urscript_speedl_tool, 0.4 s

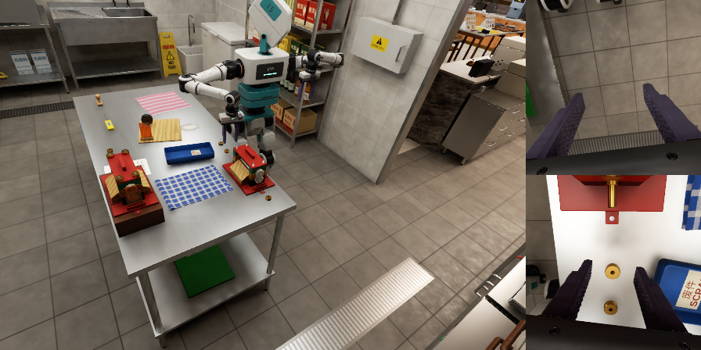R -96 897 1383, -2 100 2, -91 -1 -42, 58. L 337 739 1685, 0 100 0, 84 0 54, 80. Base. Camera 1005, 6 63 77, 99 -10 0

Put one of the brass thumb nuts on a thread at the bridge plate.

speedl(in_tool([-0.081, 0.009, 0.129, -0.01, 0.06, -0.59]), a=5) # right
rq_move(140) # right
speedl(in_tool([0.000, 0.000, 0.000, 0.00, 0.00, 0.00]), a=5) # left
rq_move(95) # left
set_base([0.000, 0.000, 0.000])
